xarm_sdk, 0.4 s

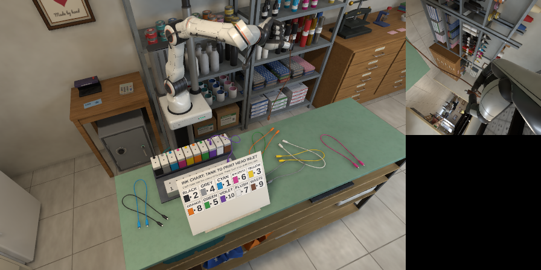R 485 446 1495, 32 91 -27, -94 29 -16, 0, tips 25 52 155, 26 78 157, 9 65 89, -14 61 79, -31 60 72. Base. Camera 1248 -220 1960, -66 20 -73, 36 93 -7
arm.set_servo_cartesian([485.4, 445.8, 1495.3, -149.0, 71.9, -77.1])
arm.set_gripper_position(0)
arm.move_thumb(24.7, 51.8, 154.5)
arm.move_index(25.9, 78.3, 157.1)
arm.move_middle(9.2, 64.6, 88.8)
arm.move_ring(-14.3, 60.9, 79.2)
arm.move_little(-31.3, 59.8, 72.1)
base.move(0.0, 0.0, 0.0)

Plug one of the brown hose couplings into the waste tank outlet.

arm.set_servo_cartesian([484.9, 518.5, 1436.9, -168.9, 73.0, -91.2])
arm.move_thumb(27.8, 74.3, 142.0)
arm.move_index(30.9, 56.8, 143.6)
arm.move_middle(9.2, 64.5, 88.9)
arm.move_ring(-14.5, 61.3, 78.7)
arm.move_little(-30.6, 59.7, 72.1)
